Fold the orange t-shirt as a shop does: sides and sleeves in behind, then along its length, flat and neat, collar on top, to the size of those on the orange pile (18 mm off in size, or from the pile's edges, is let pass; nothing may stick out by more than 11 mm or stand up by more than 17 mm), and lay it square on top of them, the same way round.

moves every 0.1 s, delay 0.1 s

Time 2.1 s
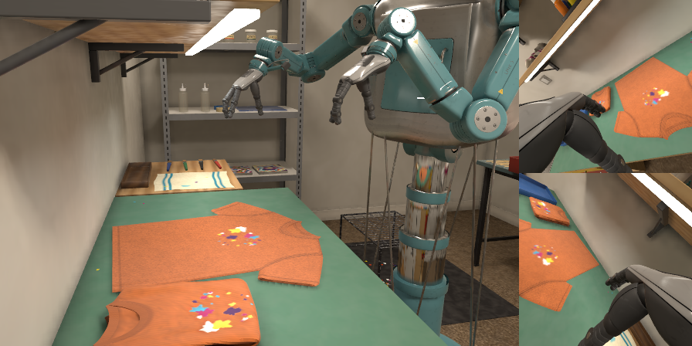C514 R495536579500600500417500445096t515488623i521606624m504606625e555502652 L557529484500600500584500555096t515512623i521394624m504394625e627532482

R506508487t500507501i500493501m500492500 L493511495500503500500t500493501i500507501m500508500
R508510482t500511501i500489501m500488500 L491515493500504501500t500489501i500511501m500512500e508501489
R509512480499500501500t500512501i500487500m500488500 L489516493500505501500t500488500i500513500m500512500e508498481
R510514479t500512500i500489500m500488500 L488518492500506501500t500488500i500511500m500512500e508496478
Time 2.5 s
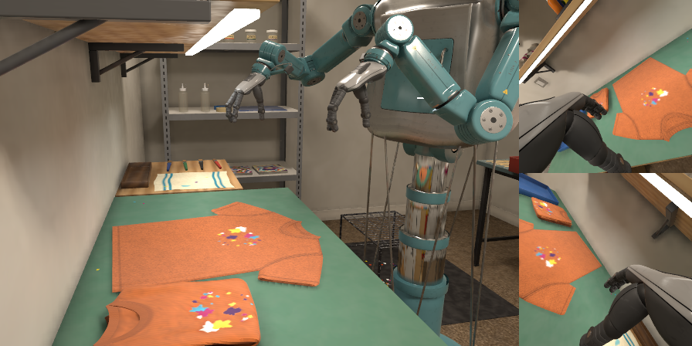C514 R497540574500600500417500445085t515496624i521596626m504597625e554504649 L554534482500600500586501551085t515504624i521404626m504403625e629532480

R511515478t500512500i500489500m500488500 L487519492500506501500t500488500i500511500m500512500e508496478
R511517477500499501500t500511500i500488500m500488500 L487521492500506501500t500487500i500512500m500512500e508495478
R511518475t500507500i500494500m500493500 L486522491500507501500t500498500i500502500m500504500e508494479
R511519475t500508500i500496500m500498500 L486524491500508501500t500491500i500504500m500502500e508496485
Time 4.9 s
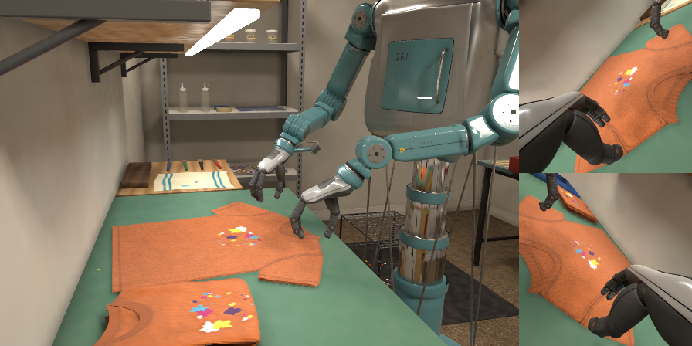C514 R512593541495600496418493443046t515517624i521577625m504577625e569533620 L535594470493600500600507501046t515483624i521423625m504423625e633529467

R500511500 L500511500
R500506500 L500506500
R500502500 L500502500
hold
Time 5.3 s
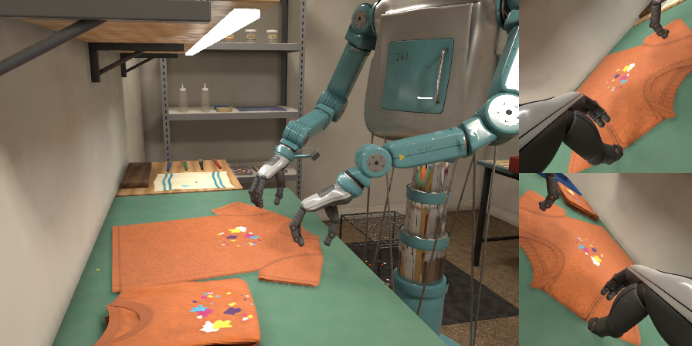C514 R512597541495600496418493443046t515517624i521577625m504577625e570534618 L535597470493600499600507501046t515483624i521423625m504423625e631529469

hold
R500502500 L500502500
R500504500 L500504500
R500505500 L500506500
R500506500 L500506500
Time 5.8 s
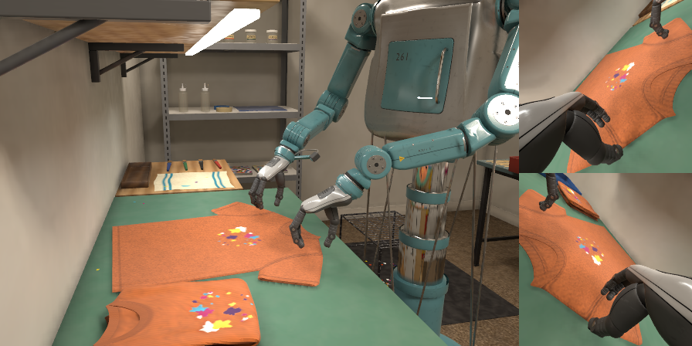C514 R512598541495600496418493443046t515517624i521577625m504577625e570534618 L535599470493600499600507501046t515483624i521423625m504423625e631529469

R500508500 L500507500
R500508500 L500507500
R500507500 L500508500
R500507499 L500507500
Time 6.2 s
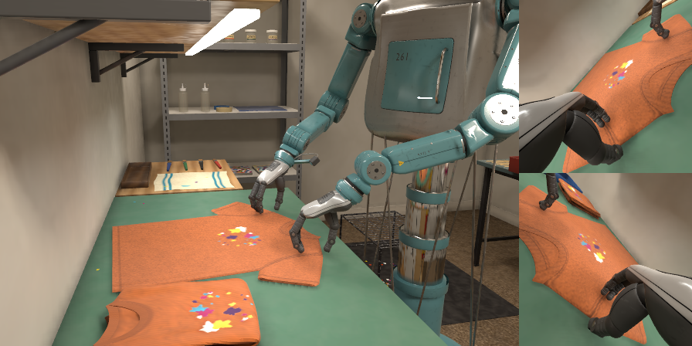C514 R512602541495600496418493443046t515516624i521577625m504577625e570535617 L535602470493600500600507501046t515483624i521423625m504423625e630529470

R500506499 L500506500500500499500
R500506500 L500505500
R500506501
L501505500t500500501
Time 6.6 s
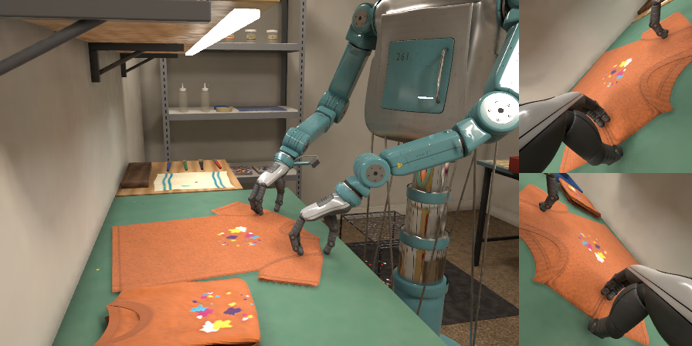C514 R512603540495600496418493443047t514515624i521577625m504577625e570535616 L535603470494600500600506501046t515484624i521423625m504423625e628528471

hold
Rt501501501
Rt501503501i500497500m500497500 Lt500497500i500503500m500503500
R500504501t501505500i500495500m500495500 L501504500t500495500i500505500m500505500
R500502501 L501503500m500505500
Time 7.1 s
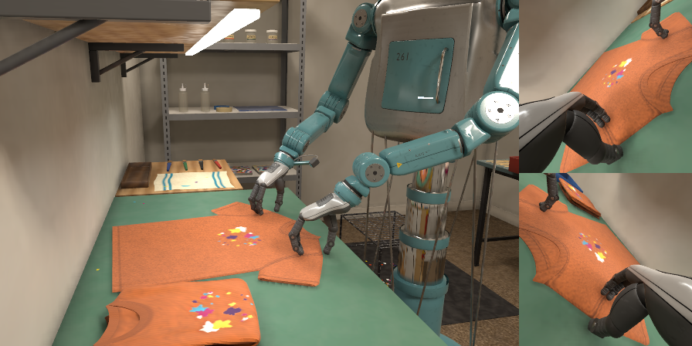C514 R512603540495600496418494443045t515516625i521576625m504576625e570535616 L535603471494600500600506501044t515483624i521424625m504424625e628528471

R500502501500500500500t501505500i500495500m500495500 L500502499t500495500i500505500m500505500
Rt500505500i500495500m500495500 L500502499t500495500i500505500m500505500
Ri500495500m500495500 Lt500494500i500505500m500505500
Rt500506500i500495500m500495500 Li500505500m500505500
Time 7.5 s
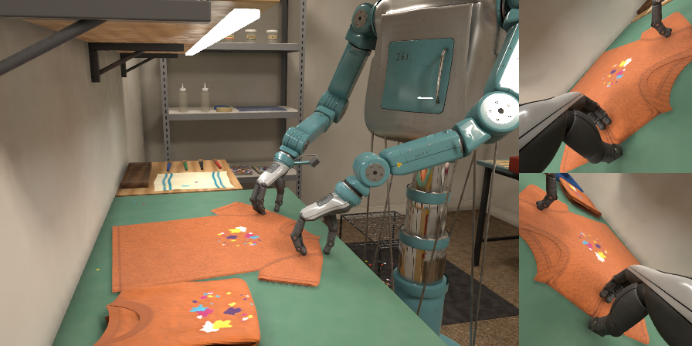C514 R512603541496600496418494443037t515518625i521570625m504570625e570535616 L535603471495600500600505501037t515482625i521431625m504430625e628528471

Ri500495500m500495500 Lt500493500i500505500m500505500
Rt501507500i500495500m500495500 Lt500492499i500505500m500505500
Rt501507500i500495500m500495500 Lt500492499i500505500m500505500
Rt500508499i500495500m500495500 Lt500492499i500505500m500505500
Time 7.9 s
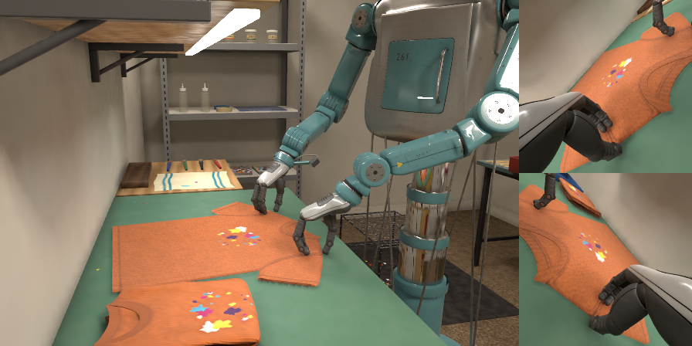C514 R512602541496600496418494443029t515520625i521564625m504564625e570535616 L536603470495600500600505501028t515479625i521436625m504436625e628528470

Rt500509499i500495500m500495500 Lt500493500i500505500m500505500
Ri500495500m500495500 Lt500494500i500505500m500505500
Rt500507500i500494500m500495500 Lt500493500i500506500m500505500
Rt500506500i500494500m500495500 Lt500491500i500506500m500506500
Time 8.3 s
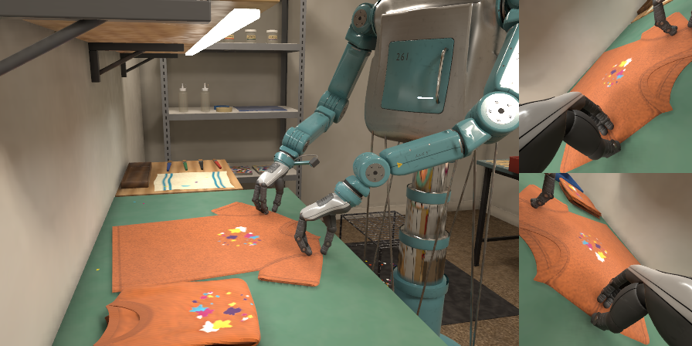C514 R512603541495600496418494443017t515526624i521558626m504558625e570535616 L535603470494600500600506501019t515476625i521442626m504442626e628528470

Rt500506500i500494500m500495500 Lt500491499i500506500m500506500
Rt500508500i500494500m500495500 Lt500490499i500506500m500506500
Rt500508500i500493499m500494500 Lt500490499i500506499m500506500
Rt500508499i500494498m500494499 Li500506498m500506499
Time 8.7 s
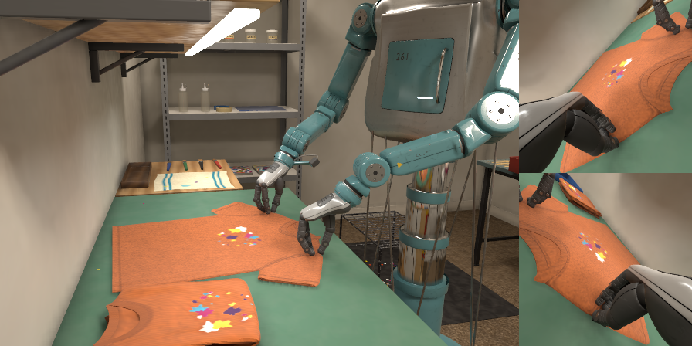C514 R512602541495600496418494443008t515529625i521552626m504553626e570535616 L535603470494600500600506501005t515468625i521448626m504448626e628528470

Rt501511499m500495500 Lt500493499
Rt500510499 Lt500494499
Lt500493500
Rt501511499m500498499
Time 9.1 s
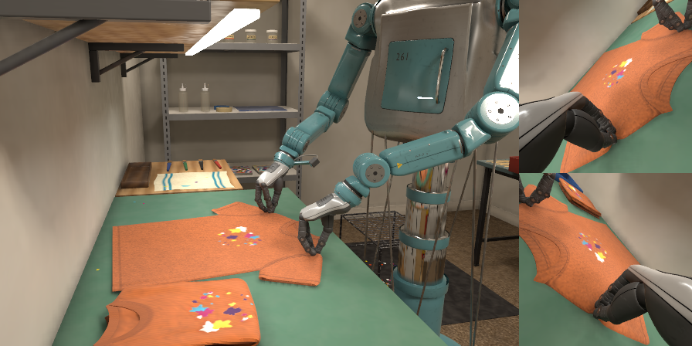C514 R512602541495600496418494443000t514535626i521545624m504548626e570535616 L535603470494600499600506501000t515463625i521452625m504452626e628528471

Rt501511498 Lt500492500
Rt501512498 Lt500491499
Rt502517494i499494498m500496498 Lt501485495i499506498m500504498
Rt503527489i498487494m501492496 Lt503473489i498515493m501508495
